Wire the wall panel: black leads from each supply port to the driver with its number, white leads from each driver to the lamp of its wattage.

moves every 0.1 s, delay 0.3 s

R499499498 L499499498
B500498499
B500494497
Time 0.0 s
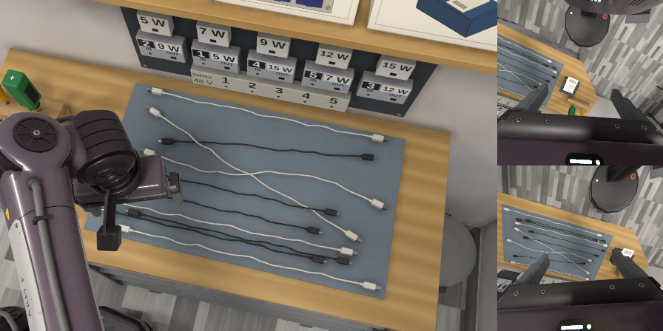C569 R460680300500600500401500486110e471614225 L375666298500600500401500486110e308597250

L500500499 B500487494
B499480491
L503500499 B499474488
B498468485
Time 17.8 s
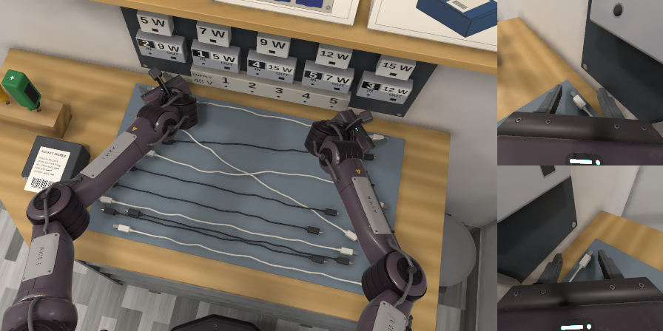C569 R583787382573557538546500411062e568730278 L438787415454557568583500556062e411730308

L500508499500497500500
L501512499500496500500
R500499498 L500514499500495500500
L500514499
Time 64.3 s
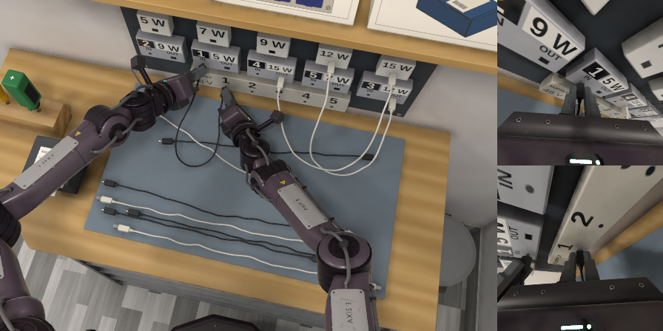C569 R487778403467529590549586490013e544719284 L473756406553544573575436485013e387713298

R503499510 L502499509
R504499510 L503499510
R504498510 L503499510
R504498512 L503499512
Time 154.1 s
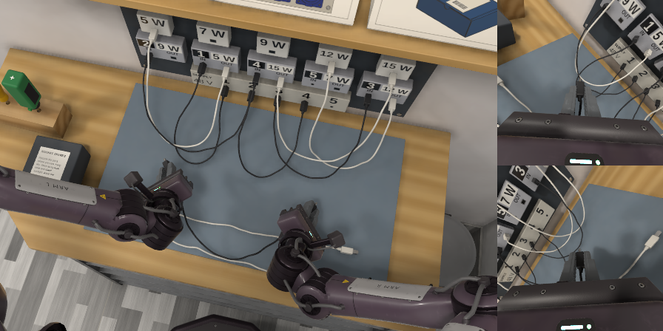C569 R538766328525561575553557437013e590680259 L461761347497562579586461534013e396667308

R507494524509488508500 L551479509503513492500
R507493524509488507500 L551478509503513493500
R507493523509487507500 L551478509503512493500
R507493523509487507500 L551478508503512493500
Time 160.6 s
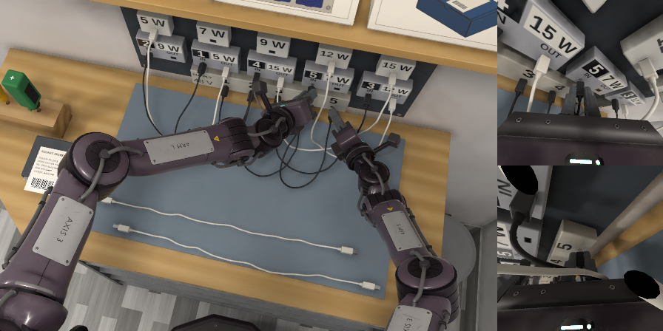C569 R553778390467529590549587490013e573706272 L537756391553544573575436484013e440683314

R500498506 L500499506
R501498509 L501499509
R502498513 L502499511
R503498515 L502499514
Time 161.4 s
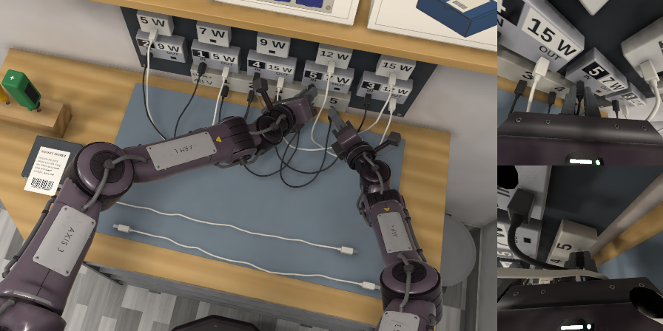C569 R554778390466529589549587490013e567709273 L537756392553545572575436485013e443685313

R502498513 L501500507
R501498508 L500499502502499499500
R501498505e506492502 L499499499
R500498503e500494504 L498499497
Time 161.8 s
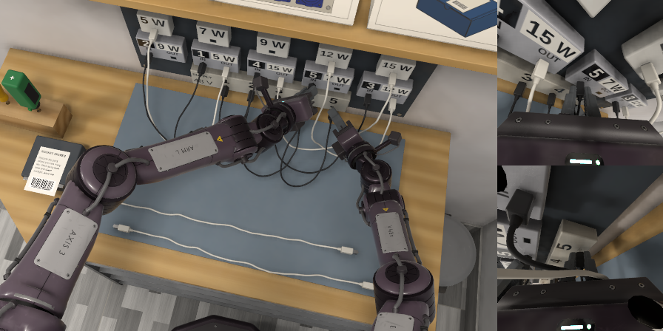C569 R554778390465529589548587491013e567709273 L538756393553545572575436485013e443685313

R499497503e498498503
Re496501501
hold
hold
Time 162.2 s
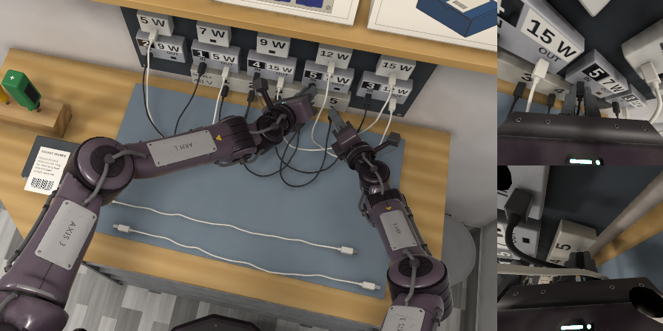C569 R554779390467529590549587490013e572705273 L538756393553544573575436484013e441684314

hold
R498496499 L498499498
R497497495 L499499499
R495499494
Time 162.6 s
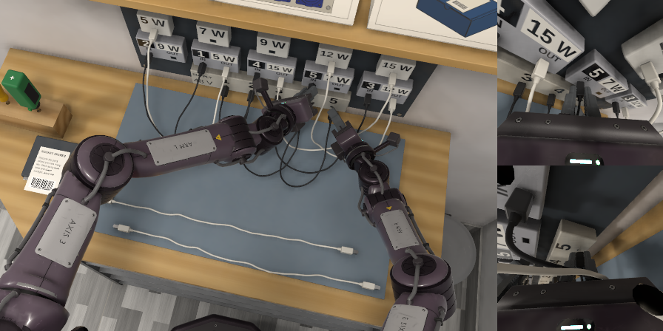C569 R554779390467529590549587490013e572705273 L538756393553544573575436484013e441684314

R494500496
R496500498
hold
L498499499
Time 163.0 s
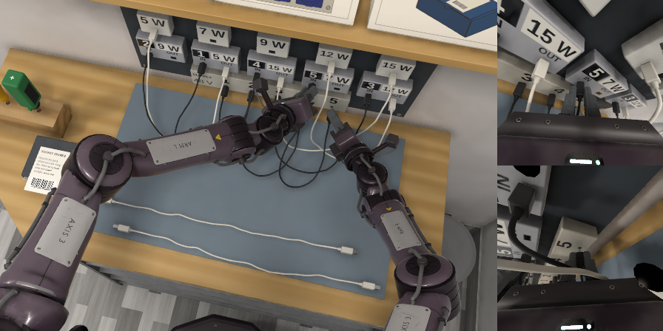C569 R552779389468529590549587490013e573705272 L538756393553544573575436484013e441684314

hold
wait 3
R499497498
hold
hold
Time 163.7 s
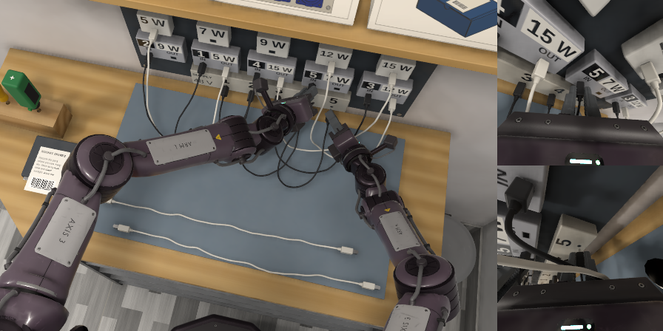C569 R552779389468529590549587490013e573705272 L538756393553544573575436484013e441684314

hold
R498499501
R499499502
R499499503
R499498503
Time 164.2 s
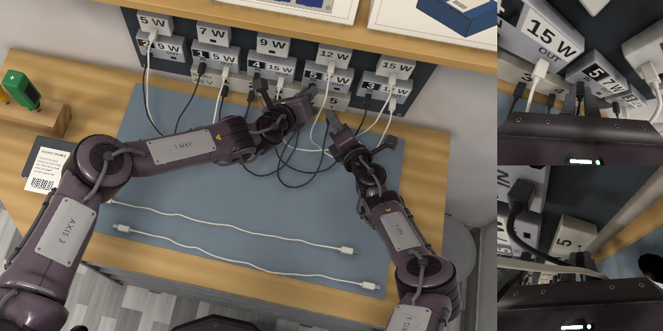C569 R552779389468529590549587490013e573705272 L538756393553544573575436484013e441684314

R500497504
R501497505
L499499499
hold
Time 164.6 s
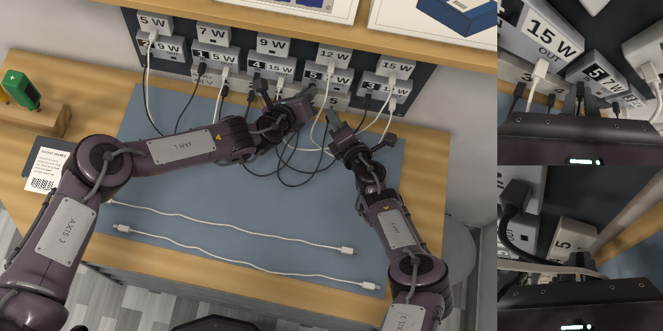C569 R552779390467529590549587490013e571706273 L538756393553544573575436484013e441684314

hold
hold
hold
R499499505 L499499501
R500499508 L500499503
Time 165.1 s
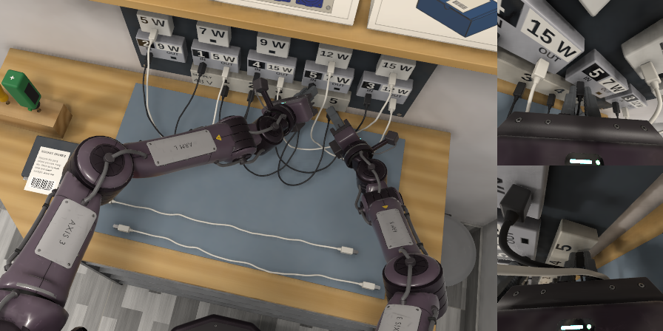C569 R553779391467528590549587490013e569707273 L538756393553544573575436484013e442684314

R500499511 L500499506
R500499511 L501499509
R500498511500501499500 L501499511
R501499512 L502499512
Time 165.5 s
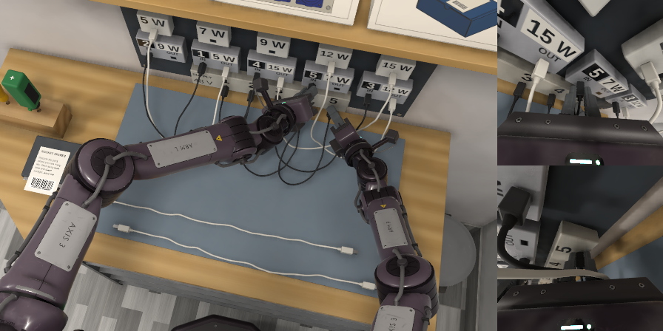C569 R553779393467529590549587490013e564709274 L538756393553544573575436484013e442685313

L502499512
R500498512 L502499511
R498496510501502499500 L501499507
R498498503 L500499502
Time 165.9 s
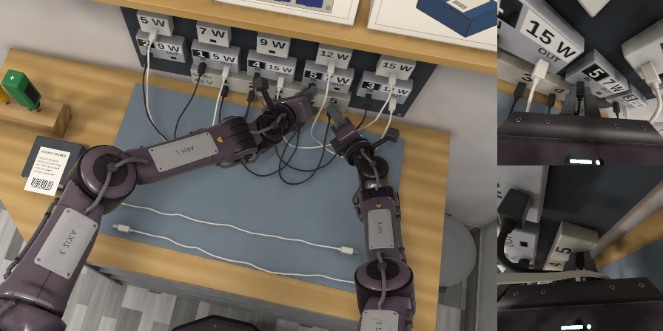C569 R553779393466529589549587490013e559712274 L538756393553545572575436484013e444686313

R498499499 L499499499
R497499497 L498499497
hold
R497499498 L498499498
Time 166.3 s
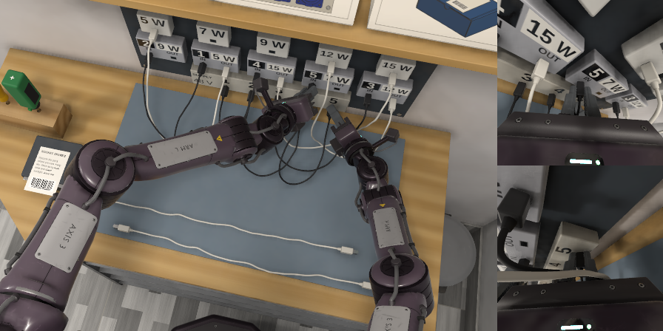C569 R553779393467529590549587491013e566708274 L538756393553544573575436484013e442685314

R497499498499500500500
hold
hold
R497499497500500500514 L498499497500500500514
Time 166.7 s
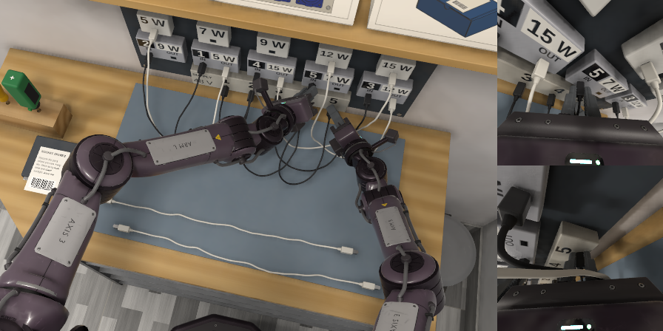C569 R553779393468529590549587490013e568707274 L538756393553543573575436484013e441684314

hold
R497499497
hold
hold
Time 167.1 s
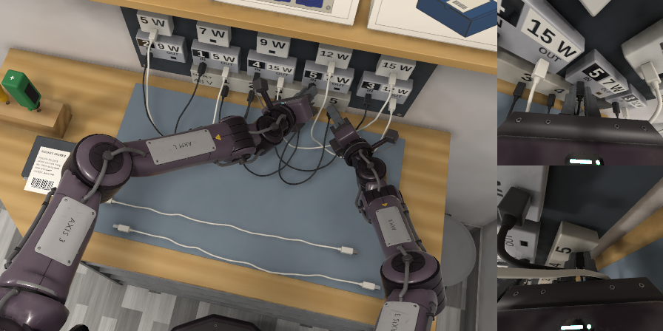C569 R553779393468528590549587490013e568707274 L538756393553543573575436484013e441684314

hold
R499497498
R500497496 L497498497
R501495491 L494495493
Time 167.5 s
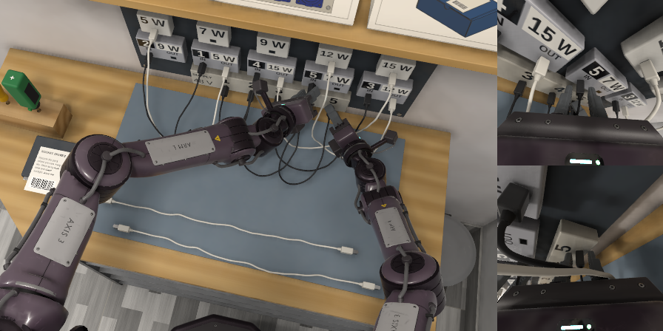C569 R553779392468529590549587490027e568707274 L537756392553543573575436484027e441684314

R502493483 L490492487
R503491475 L488491480
R502489466 L486490472e481487505
R499487460 L485491465e480487504
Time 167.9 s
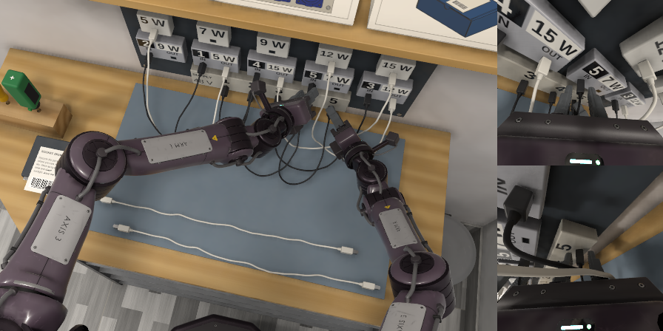C569 R554778389468529590549587490027e575703272 L535755389553544573575436484027e437682315

R496487454 L484493461e480490503
R493487451 L484495458e482493502
R494489453499501499500e525490469 L480497460499499501500e483495501
R495491458498503498500 L475499466499497502500
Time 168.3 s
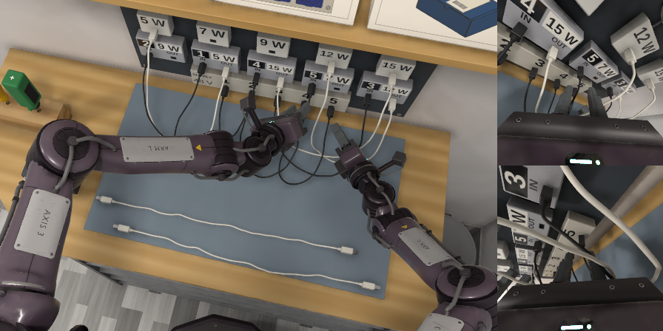C569 R554773372468529590549587490027e590694263 L530751375553543573575436484027e427676317

R497495464496505496500 L466505474499493504500
R499499471494507494500 L457509481498490505500
R501502476493509493500 L450512488497489506500
R502503478492510492500 L446513491497488507500
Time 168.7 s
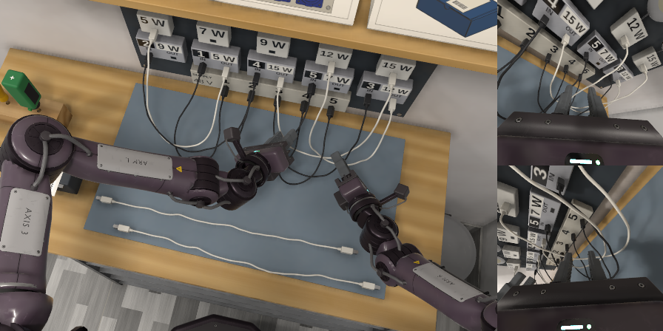C569 R553770352474533591551584484027e600688251 L519751359547546575578438489027e418674317

R503503479491511491500 L445514492497487507500
R504503478491511491500 L445514491497486507500
R504503477492511492500 L444513491497486508500
R503503478492512492500 L444513491496487508500
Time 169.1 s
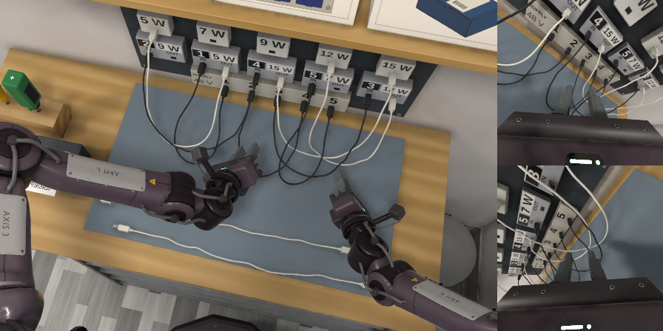C569 R555771343493546588557574466027e603686246 L496757355528554580584446507027e405678314

R503504478491512491500 L446513491496487507500
R503504478491511491500 L447513491497486507500
R503504479491512491500 L449513492497486508500
R504503481491513491500 L451513492497486508500
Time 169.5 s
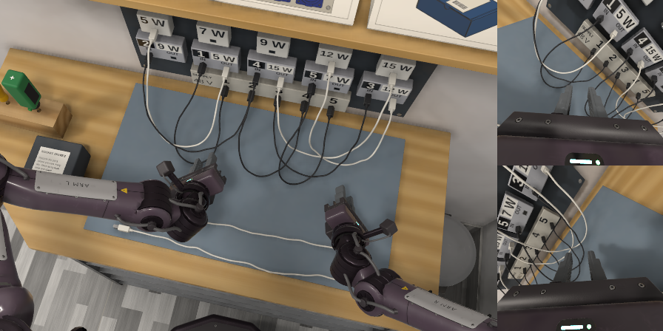C569 R557773333515557581559561446027e603686246 L472763350505560580586457527027e391686306

R504503481491513491500 L453512492497485508500
R503503481491512491500 L454511493497485509500
R503503481491512491500 L453511493496485509500
R504503481490513490535 L454511492496485508535
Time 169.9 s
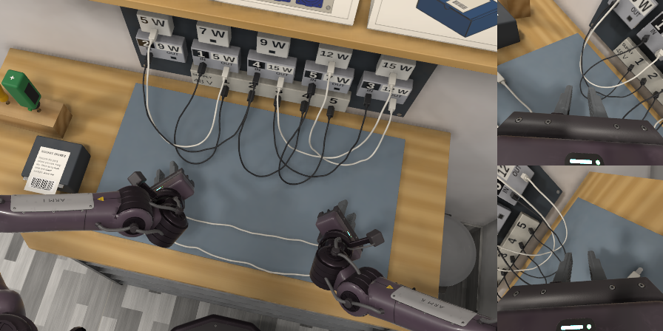C569 R559775324537564568554544428027e601690247 L450769347480563575582469548027e381697294

R504503481490513490500 L454511491497485508500
R504504480491513491500 L457511491497485508500
R502507481491513491500 L462514491497485508500
R501511483491513490500 L468517490497486508500
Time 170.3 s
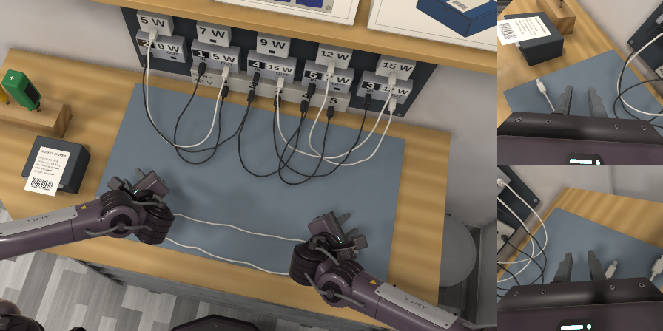C569 R560776316558565549544525414027e597702244 L429774343456564563572483567027e375706281

R501516486491512491500 L478519491497487508500
R500518489492510493500 L488520491497488507500
R499516491495507494500 L495516492498491505500
R499511494497505496500 L499511493499494503500
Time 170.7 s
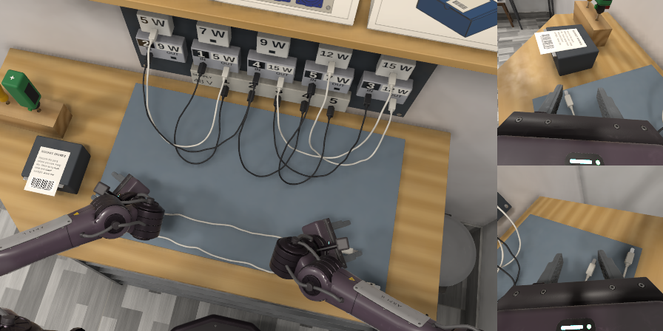C569 R561781309575561527529507405062e588713245 L415781339436560548557495582062e377713275

R499505496 L500505496
R500501498499501500500 L500501498500500501500
hold
L500499499500500500500
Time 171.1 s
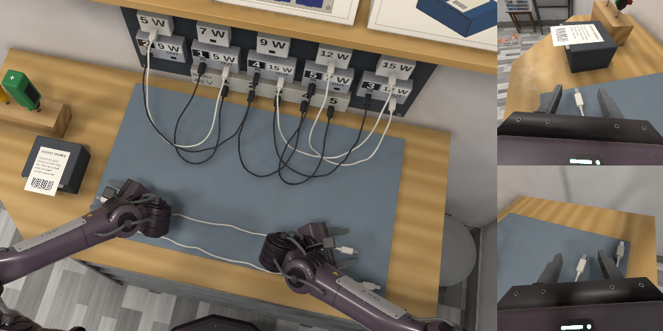C569 R561786307580557517521500402062e582718247 L414787337429558540549500587062e382718275

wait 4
R501500499 L501499499
R501501499 L502499499
hold
hold
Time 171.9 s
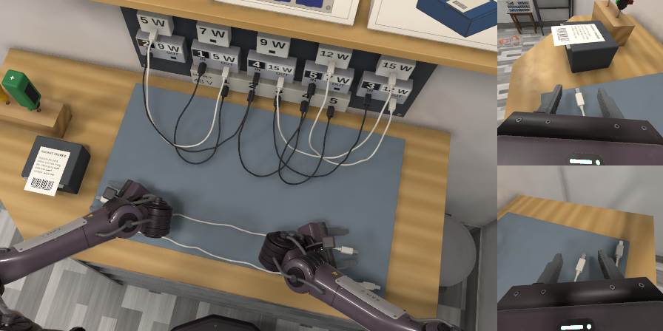C569 R561786307580557517521499402062e582718247 L414787337428557540549500587062e382718275

hold
R500503500500501500469 L500503500500498500467
R500508500500503500500 L500508500500496500500
R500512500500505500500 L500512500500495500500
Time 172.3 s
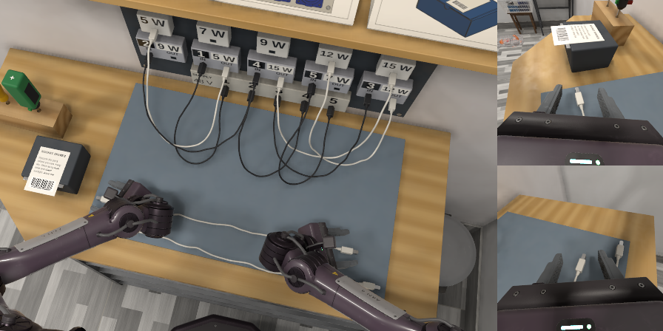C569 R561787307580557517521499402062e582718247 L414787337428557540549500587062e382718275

R500514499500505500500 L500513500500495500500
R500514499501504500500 L501513499500496500500
R500513499 L500513499
R500511499 L500511499
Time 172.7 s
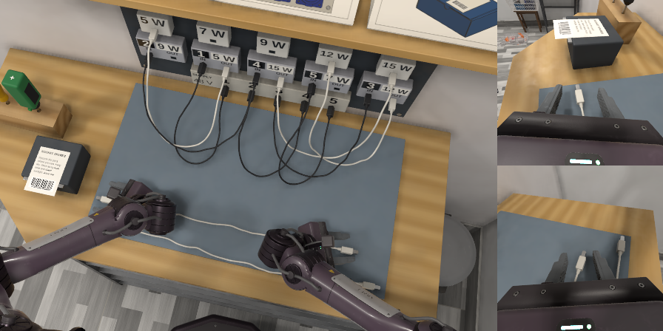C569 R561792307581557512515499401031e578721247 L414792337426557535542500591053e387721276

R500508499 L500508499
R500504499
L501502498500500499500
L500502499
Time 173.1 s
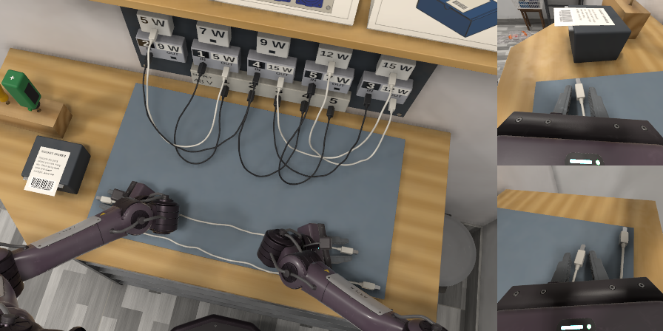C569 R561797307581557511513500401031e576722248 L414797337425557534541500591029e389722277

R500502500500500500469 L500502500500500499471
hold
hold
hold
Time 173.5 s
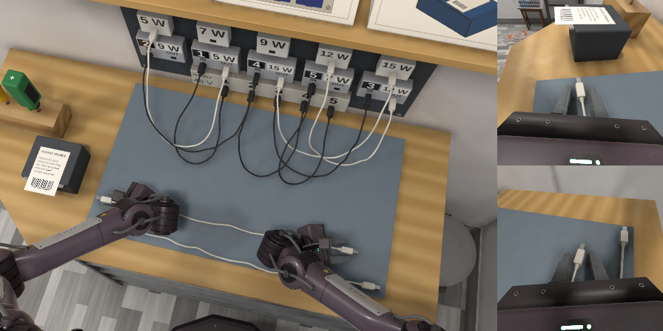C569 R561797307582557510513500401031e575722248 L414797337425557534541500591029e389722277

hold
hold
hold
hold
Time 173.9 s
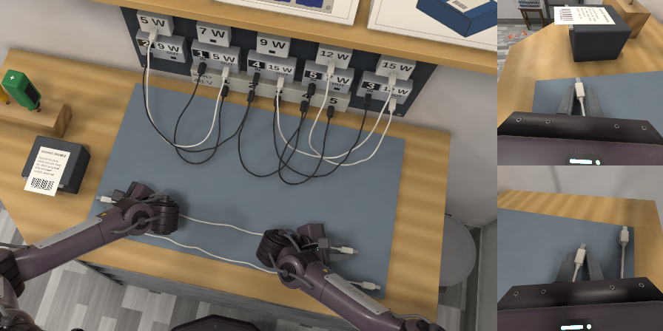C569 R561797307582556510513500401013e575722249 L414797337425557534541500591013e389722277

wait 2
R500499499501499502500 L500499499501501498500
R499494499502497503500 L501494499502503496500
R498486500505496505500 L502486499503505494500
R497479501508495507500 L503479498504506492500
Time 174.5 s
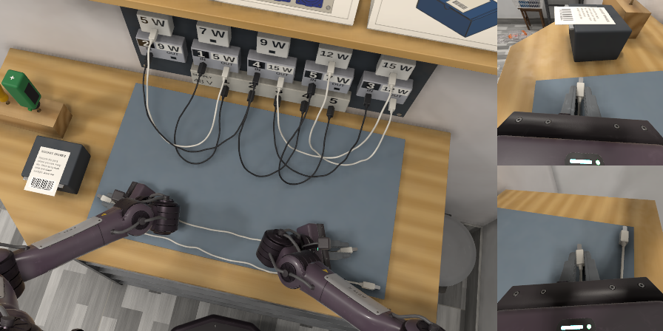C569 R561797307581557511513500401013e576722248 L414797337426558534541499591013e389721277

R495475504509493508500 L506477500505507489500
R493475507510492509500 L508477504506508488500
R491478512511492509500 L510480509507509487500
R489480516511491510500 L512483512507510486500
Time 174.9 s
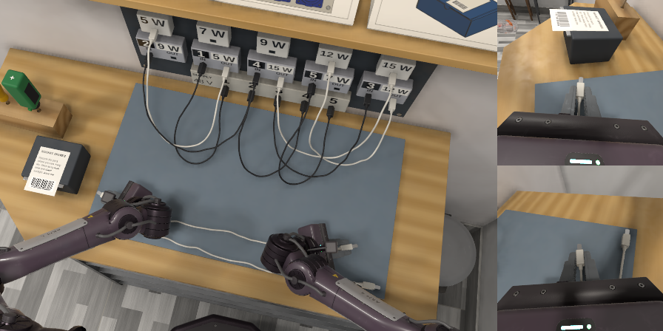C569 R559789308573563524521512403013e585717245 L416789337437564544548488587013e379716274

R488481518511491510500 L513484513507510486500
R487481518512491510500 L514484512507510486500
R487481518512491510500 L513484511507510486500
R487480518512491511500 L513484511506510486500
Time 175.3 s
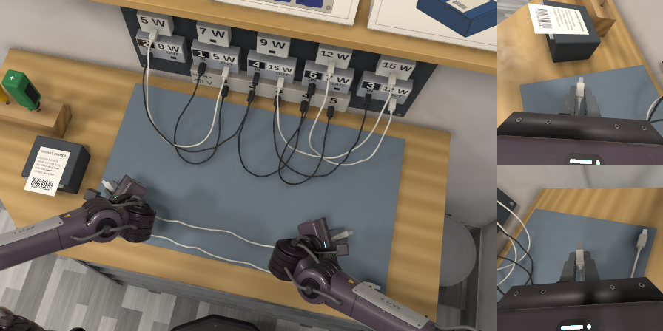C569 R555779315559568544530532410013e592709244 L421781342459569559556468576013e370703278

R487480517511491511500 L513484511506510486500
R487480517511491510500 L513484511507510486500
R486480517512491510500 L513483511508510486500
R486480517512491510500 L512483511508510486500
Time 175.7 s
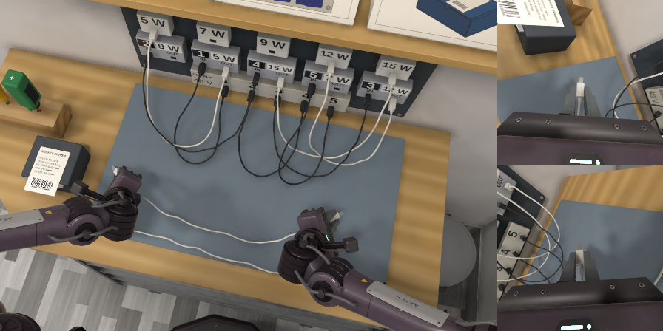C569 R549771323540567563535552422013e598699246 L427774348484569571557448564013e365687282

R484480518511491510500 L512485511507510486500
R482480519511491510500 L512488510507510486500
R479480521512491511500 L511491509507509486500
R477480522512491511500 L509493509507510486500
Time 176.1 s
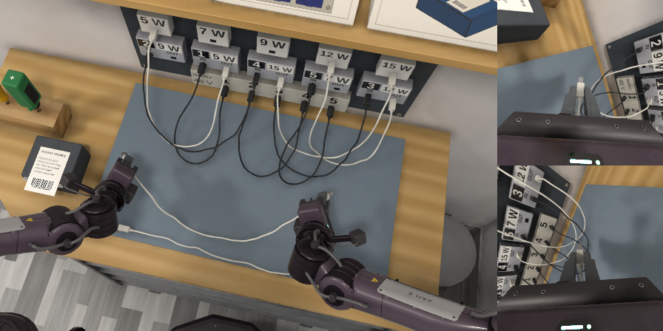C569 R542762332520559578535570438013e600689250 L433767353509561579553430548013e361682278

R476480523512491510500 L509494509507510486500
R475479522512491510500 L510494508507510486500
R475479522511491510500 L510493508507510486500
R476479521511491510500e493502512 L509492508507510486500
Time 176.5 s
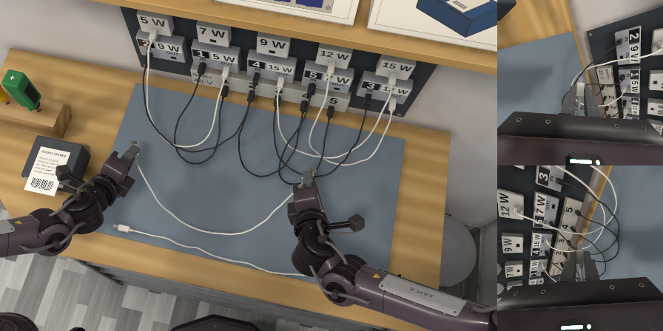C569 R531753342500546589529585456013e599688253 L437764358533547582542415532013e360682277

R477480521512491510500e492502514 L510492507507510486500
R477479521512491511500e490504514 L510493507507509487500
R477478521511491511500 L509492508507509487500
R477479520511491510500 L509492508507510486500
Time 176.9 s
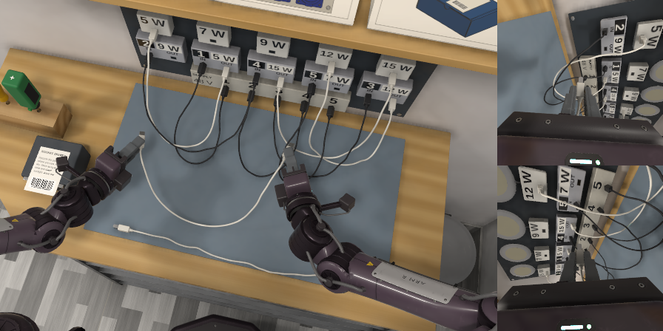C569 R520744352481529594520595475013e596689258 L441761362554529579526405517013e362685278

R480481520511492509500 L509493510506509487500
R484483522509493508500 L508493514505507489500
R491488524506495506500 L509494522504505492500
R497493526504497504500 L510497529503503496500
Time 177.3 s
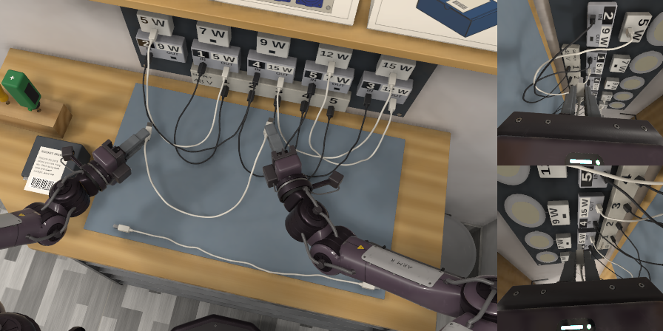C569 R510735362465509593506600493013e591692263 L445758367568509572508400505013e367692282

R503496528e488499514 L510497536
R507498528e488497515 L510498541500500500500
R508498528 L510499541
R508499527 L509499537
